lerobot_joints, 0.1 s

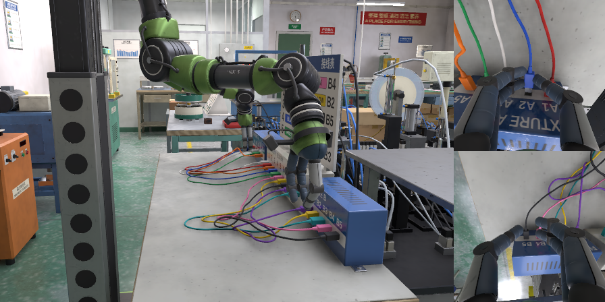R joints 42 9 82 -24 -65 -134, 417 -567 133, 0 9 -100, -12 99 9, 19, tips 0 -19 145, 12 18 147, -12 17 147. L joints -2 -3 83 -36 -78 -82, 451 259 58, 8 -8 -99, 6 100 -8, 9, tips 0 13 144, 12 -13 146, -12 -13 146. Torso joints 816. Base. Camera 183 -1253 383, 12 97 -22, 99 -12 0
{"right_j1.pos": 42.0, "right_j2.pos": 9.2, "right_j3.pos": 81.9, "right_j4.pos": -24.1, "right_j5.pos": -65.0, "right_j6.pos": -133.7, "right_grip.pos": 15, "right_thumb_x.pos": 0.0, "right_thumb_y.pos": -18.8, "right_thumb_z.pos": 145.3, "right_index_x.pos": 11.5, "right_index_y.pos": 17.9, "right_index_z.pos": 146.9, "right_middle_x.pos": -11.5, "right_middle_y.pos": 17.4, "right_middle_z.pos": 146.9, "left_j1.pos": -2.1, "left_j2.pos": -3.1, "left_j3.pos": 83.2, "left_j4.pos": -36.4, "left_j5.pos": -77.7, "left_j6.pos": -82.0, "left_grip.pos": 7, "left_thumb_x.pos": 0.0, "left_thumb_y.pos": 13.4, "left_thumb_z.pos": 143.9, "left_index_x.pos": 11.5, "left_index_y.pos": -13.1, "left_index_z.pos": 146.2, "left_middle_x.pos": -11.5, "left_middle_y.pos": -12.9, "left_middle_z.pos": 146.0, "t1.pos": 815.8, "forward.pos": 0.0, "left.pos": 0.0, "turn_left.pos": 0.0}

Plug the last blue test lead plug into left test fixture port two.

{"right_j1.pos": 42.0, "right_j2.pos": 9.2, "right_j3.pos": 81.9, "right_j4.pos": -24.1, "right_j5.pos": -65.0, "right_j6.pos": -133.7, "right_grip.pos": 15, "right_thumb_x.pos": 0.0, "right_thumb_y.pos": -18.4, "right_thumb_z.pos": 145.4, "right_index_x.pos": 11.5, "right_index_y.pos": 18.0, "right_index_z.pos": 146.9, "right_middle_x.pos": -11.5, "right_middle_y.pos": 17.3, "right_middle_z.pos": 146.9, "left_j1.pos": -2.2, "left_j2.pos": -1.6, "left_j3.pos": 81.6, "left_j4.pos": -36.5, "left_j5.pos": -77.6, "left_j6.pos": -81.8, "left_grip.pos": 0, "left_thumb_x.pos": 0.0, "left_thumb_y.pos": -12.2, "left_thumb_z.pos": 130.4, "left_index_x.pos": 11.5, "left_index_y.pos": 10.8, "left_index_z.pos": 134.3, "left_middle_x.pos": -11.5, "left_middle_y.pos": 10.0, "left_middle_z.pos": 135.0, "t1.pos": 815.8, "forward.pos": 0.1, "left.pos": 0.0, "turn_left.pos": 0.0}
